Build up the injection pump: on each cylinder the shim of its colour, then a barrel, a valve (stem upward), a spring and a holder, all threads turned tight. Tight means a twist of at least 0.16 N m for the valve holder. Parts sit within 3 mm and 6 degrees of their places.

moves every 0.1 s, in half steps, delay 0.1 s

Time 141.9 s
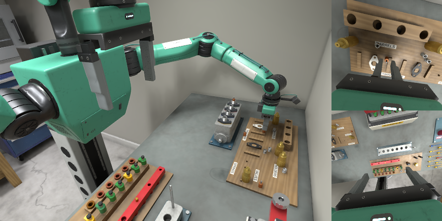C530 R480531324499600500451499413110e399490282 L602637429499600500450500414024e544549495

L497516499
hold
hold
L496498499500500500483
hold
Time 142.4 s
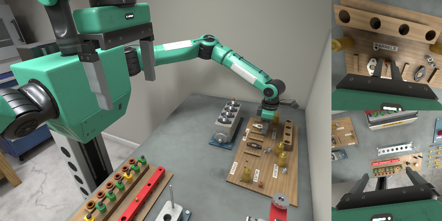C530 R480531324499600500451499413110e399490282 L602642429499600500450500414024e544551494

L498498501
hold
hold
hold
L496488501
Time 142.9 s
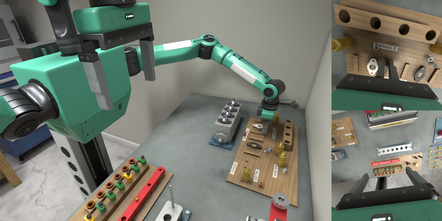C530 R480531324499600500451499413110e399490282 L602642429499600500450500414011e544551494

L494476502
L484456508e495476515
L471440515e489468529
L454428525e480462550
L438426533
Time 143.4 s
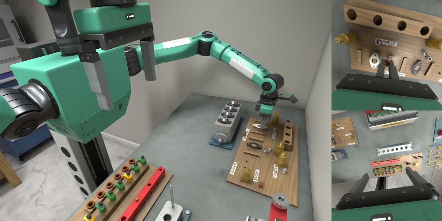C530 R480531324499600500451499413110e399490282 L599634430500600500450500414012e543546499

L431428538
L428430541
L428432541
L428434541e459482564
L429442539
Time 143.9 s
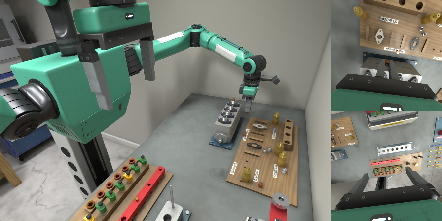C530 R480531324499600500451499413110e399491282 L582615440500600500450500414012e533539518

L434452535
L450476527
L466498519
L483512511
L492514503
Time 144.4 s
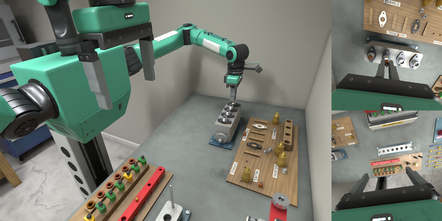C530 R480531324499600500451499413110e399491282 L568606449500600500449500414012e524539531

L497508499
L497502499
hold
hold
hold
hold
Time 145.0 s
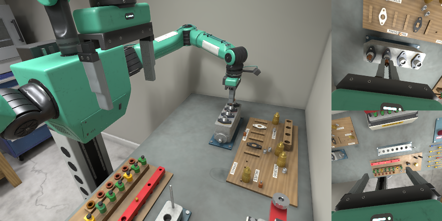C530 R480531324499600500451499413110e399490282 L567609449499600500450500414012e524540531

L497500499
L497504499
L497508499
L498508501
L498508501
L498508501499500498500
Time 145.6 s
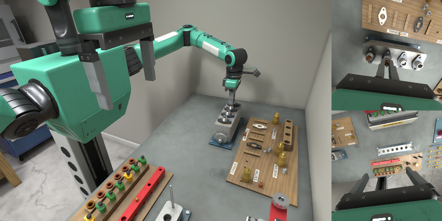C530 R480531324499600500451499413110e399491282 L567611449499600500450500414012e524541531

L497506499
L497506499
hold
hold
hold
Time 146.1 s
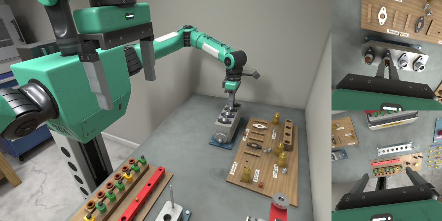C530 R480531324499600500451499413110e399491282 L567613449500600500449500414012e524541531

hold
hold
hold
hold
L497496499500500500512
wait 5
L498488501
L498476501
